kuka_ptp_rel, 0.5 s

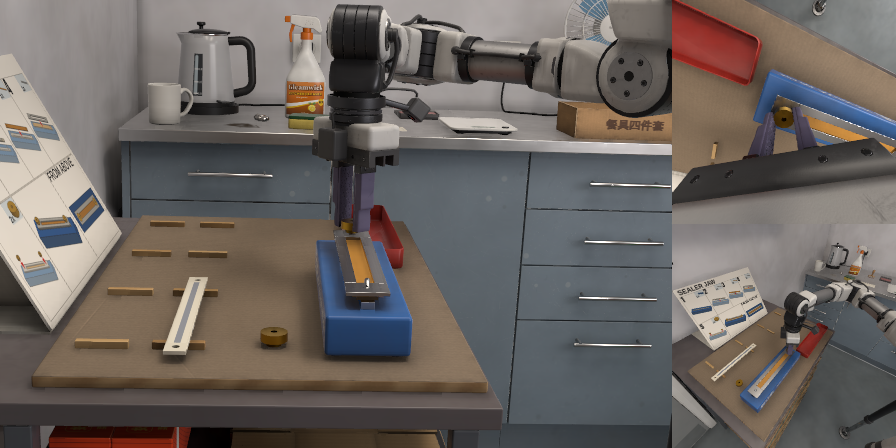R joints 28 90 -83 123 -86 96 -139, 579 220 94, 0 0 -100, -80 60 0, 25. Torso joints 654. Base. Camera 316 1295 349, 25 -94 -23, -96 -26 4

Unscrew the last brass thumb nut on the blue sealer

PTP_REL {A1 0.10, A2 0.11, A3 0.10, A4 0.01, A5 0.07, A6 0.00, A7 -2.92}
GRIP(37.2)
